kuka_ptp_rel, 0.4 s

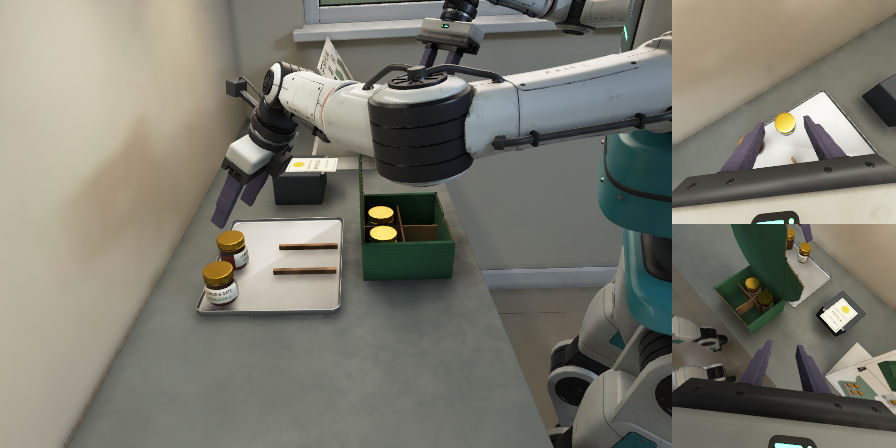R joints 68 58 -57 111 -88 79 -16, 478 -177 220, 21 45 -87, 90 -43 0, 45. L joints 83 35 -89 76 -118 61 47, 691 221 131, 54 -1 -84, -1 -100 1, 72. Torso joints 388. Base. Camera 200 795 523, 39 -77 -51, -90 -43 -5

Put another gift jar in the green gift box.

R: PTP_REL {A1 0.01, A2 -0.05, A3 -0.02, A4 -0.05, A5 -0.02, A6 0.02, A7 0.00}
L: PTP_REL {A1 -0.49, A2 -1.02, A3 -0.11, A4 -2.40, A5 0.41, A6 -0.81, A7 -1.55}
